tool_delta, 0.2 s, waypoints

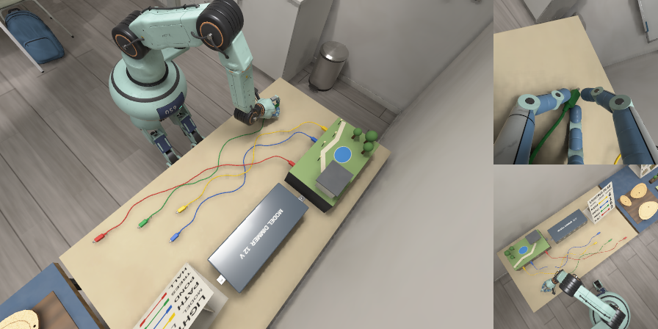R 187 860 756, 59 50 64, 81 -43 -41, 19, tips 0 -17 146, 15 8 147, -16 9 147. Base. Camera 880, 5 89 45, 100 -6 0

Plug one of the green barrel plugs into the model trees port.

R498499502500500500491t500505500i495498500m505498500 B500500500
